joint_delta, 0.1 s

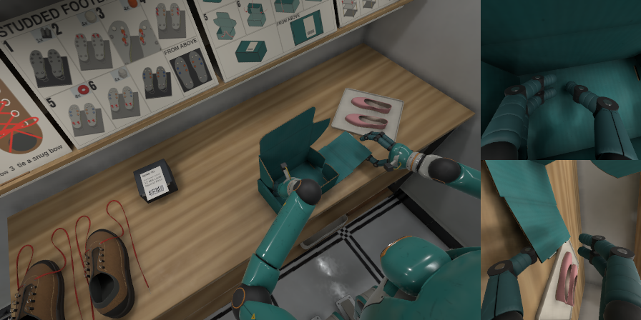R joints 2 46 -13 122 12 -33 42, 485 -278 864, 90 23 -38, 40 -7 91, 54, tips 0 -36 145, 12 35 147, -12 35 146. L joints 50 25 -47 101 20 -86 144, 527 43 824, 55 -8 -83, -14 -99 0, 13, tips 0 16 145, 12 -14 147, -12 -14 145. Torso joints 477. Base. Camera 203 298 1636, 51 -19 -84, -48 -87 -10

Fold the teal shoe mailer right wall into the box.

R511499516545512442516499t500500500i500500500m500500500 L496499498492501510500502t500500500i500499501m500496504 T499 B500500500
